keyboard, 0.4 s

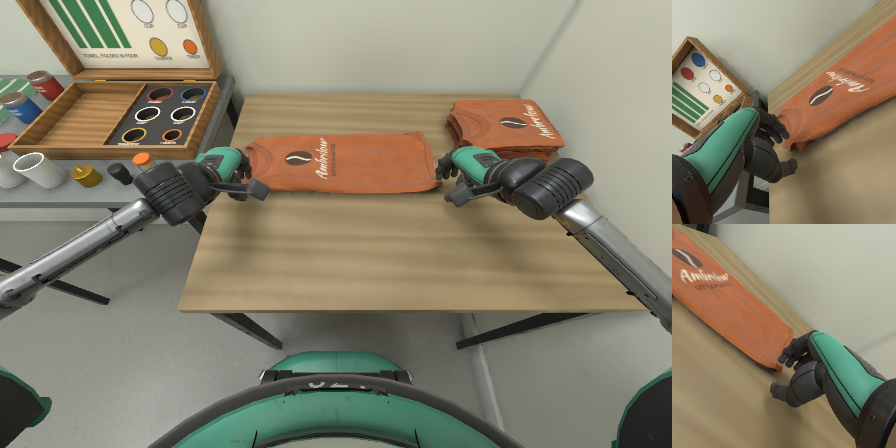R 232 410 352, -3 97 25, -16 -25 95, 34, tips 15 22 124, 21 71 125, 4 71 125, -12 72 122, -27 74 109. L -194 410 355, -1 96 27, 1 27 -96, 34, tips 15 -22 124, 21 -71 125, 4 -71 125, -12 -72 122, -27 -74 109. Base. Head 0 50. Camera 470, 0 85 53, 100 0 0

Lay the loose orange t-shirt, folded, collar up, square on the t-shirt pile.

R> r30 s5 k5 e3 l1 x1 L> r31 s6 k4
